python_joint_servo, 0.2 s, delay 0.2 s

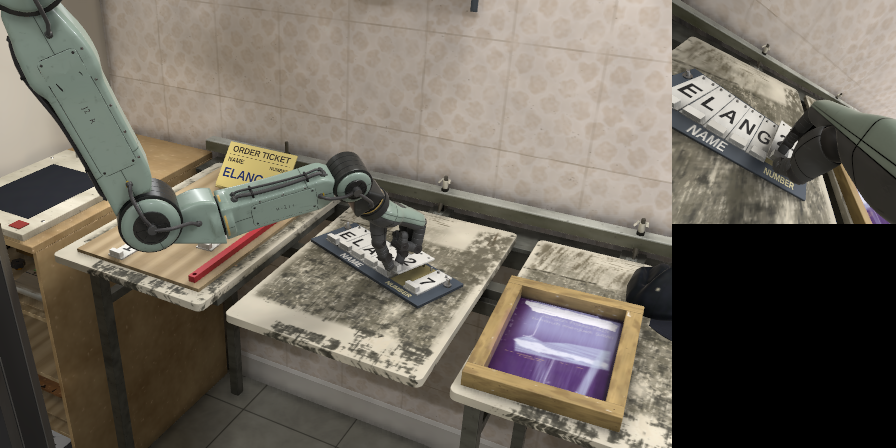R joints -9 11 88 13 -62 -21, 624 148 59, 5 2 -100, 89 46 6, 0, tips 20 44 148, 21 70 150, 8 54 76, -13 52 68. Torso joints 726. Base. Camera 294 -1088 800, 15 87 -46, 99 -16 1
arm.servo_j([-0.153, 0.193, 1.541, 0.233, -1.086, -0.358])
arm.gripper.move(0.000)
arm.move_thumb(0.020, 0.044, 0.148)
arm.move_index(0.021, 0.070, 0.150)
arm.move_middle(0.008, 0.054, 0.076)
arm.move_ring(-0.013, 0.052, 0.068)
torso.move(0.726)
base.move(0.000, 0.000, 0.000)

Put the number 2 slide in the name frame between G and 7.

arm.servo_j([-0.145, 0.203, 1.504, 0.228, -1.060, -0.365])
arm.move_thumb(0.021, 0.049, 0.146)
arm.move_index(0.022, 0.064, 0.148)
